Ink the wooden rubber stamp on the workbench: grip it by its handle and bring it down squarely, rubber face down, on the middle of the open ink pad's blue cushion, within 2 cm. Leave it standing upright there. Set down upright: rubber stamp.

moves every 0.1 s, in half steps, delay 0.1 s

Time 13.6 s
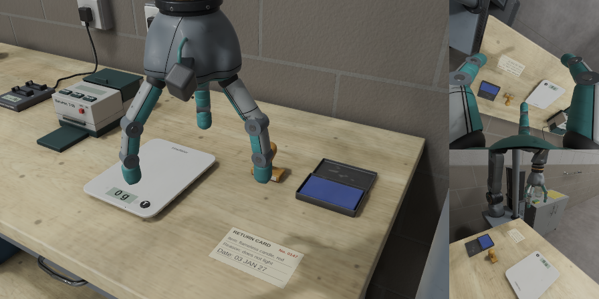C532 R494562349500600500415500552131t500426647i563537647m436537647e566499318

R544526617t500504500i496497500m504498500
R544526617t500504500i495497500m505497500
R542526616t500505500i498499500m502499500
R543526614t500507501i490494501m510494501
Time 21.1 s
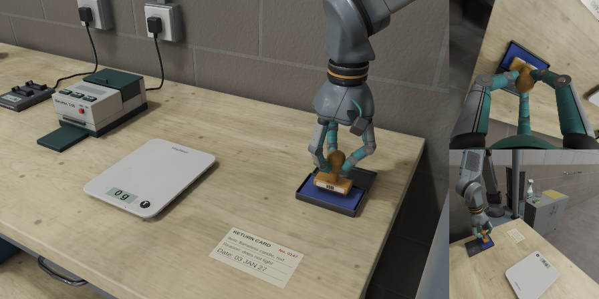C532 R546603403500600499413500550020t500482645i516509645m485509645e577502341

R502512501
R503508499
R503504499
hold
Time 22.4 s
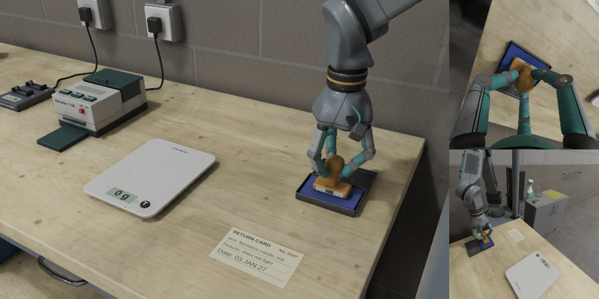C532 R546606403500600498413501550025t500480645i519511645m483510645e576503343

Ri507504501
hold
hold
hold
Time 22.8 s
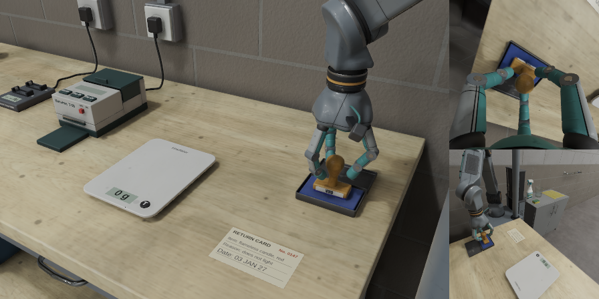C532 R546606403500600498413501550043t500471646i526515646m475515646e576503343

R503496499t500494500i505503500m494503500
R503488499t500490500i508505500m492505500
R503476499t500494500i505503500m495503500
R502456501t500486500i512507500m488507500
R502438501t500495500i505503500m495503500
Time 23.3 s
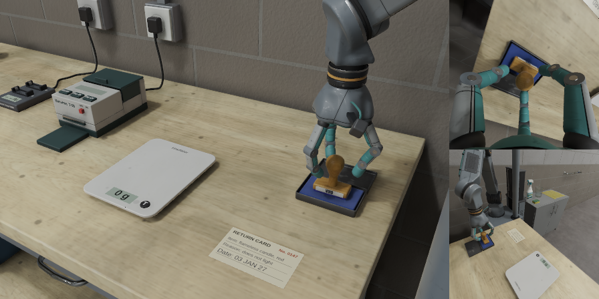C532 R547603403500600498413501550058t500463647i532518646m468518646e576503342

R502420501t500485500i514508500m486508500
R503412499t500496500i505503500m495503500
R503410499t500485500i513508500m486508500
R503416499t500496500i504502500m495503500
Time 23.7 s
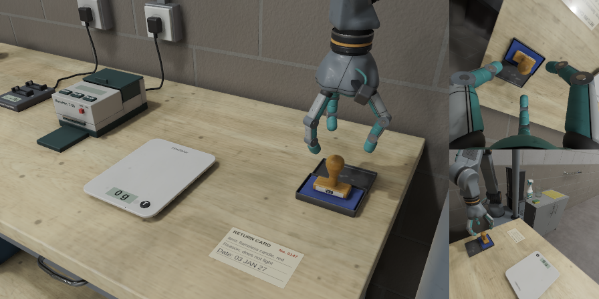C532 R547589404499600498413500550082t500451647i543525647m458524646e578501338

R502432501t500485500i513508500m487508500
R502450501t500478500i520511500m480511500
R501472498t500477501i518510501m482510501
Rt500483499i516509499m484509499
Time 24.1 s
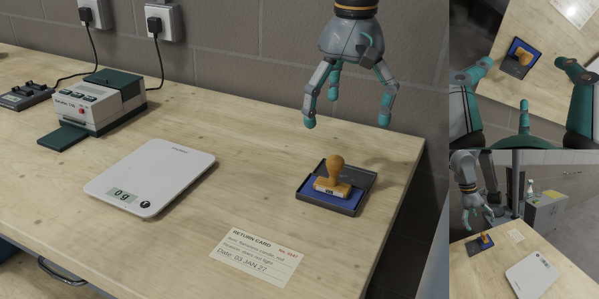C532 R547578404499600498413500550123t500430648i560535648m440535647e580499335

R503496499
Rt500497499
Rm499501500
hold
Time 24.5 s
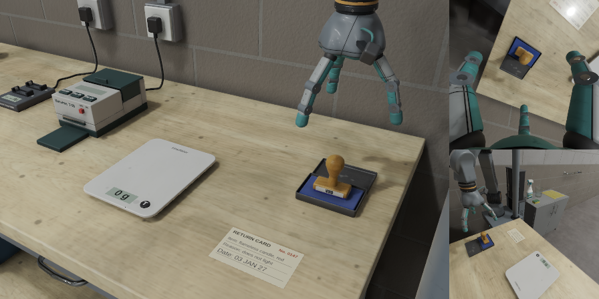C532 R547577404500600498413501550142t500418647i571541646m429541646e580499335

hold
hold
hold
hold
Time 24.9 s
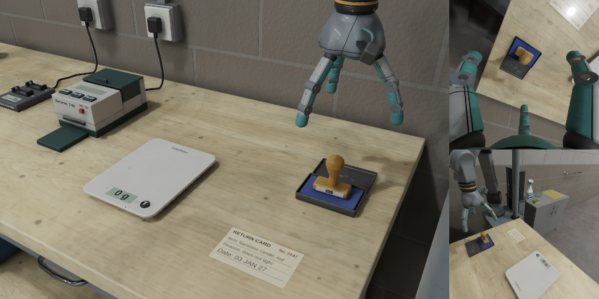C532 R547577404500600498413501550142t500418646i571541646m429541646e580499335

hold
hold
hold
hold
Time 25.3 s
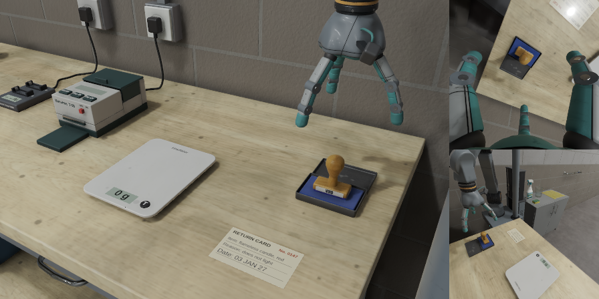C532 R547577404500600498413501550142t500418646i571541646m429541646e580499335

done
